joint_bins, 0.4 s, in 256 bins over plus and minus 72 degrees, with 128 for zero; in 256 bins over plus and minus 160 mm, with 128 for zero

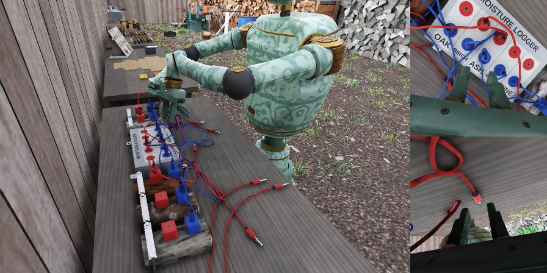R joints 75 34 -94 72 153 -122 91, 392 -211 58, -67 12 -73, -19 -98 1, 28. L joints 85 8 -85 81 101 -113 134, 531 13 166, 25 10 -96, 43 -90 2, 28. Torso joints 383. Base. Camera 671 848 578, -29 -81 -51, -94 33 0

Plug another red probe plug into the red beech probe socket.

128 128 128 128 128 128 128 66 124 146 137 135 156 134 136 66 128 128 128 128
